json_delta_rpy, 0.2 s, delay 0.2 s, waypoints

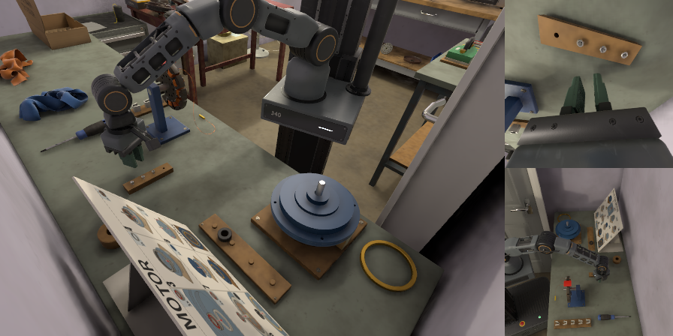R 577 -294 47, 0 0 -100, 100 10 0, 18. Base. Camera 943 213 547, -67 -29 -68, -44 89 5

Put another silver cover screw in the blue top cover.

{"arm": {"position": {"x": -2.1, "y": 38.0, "z": -5.0}, "rotation": {"roll": 0.1, "pitch": 0.0, "yaw": 0.8}}, "base": {"forward": 0.1, "left": 0.0, "turn_left": 0.0}}
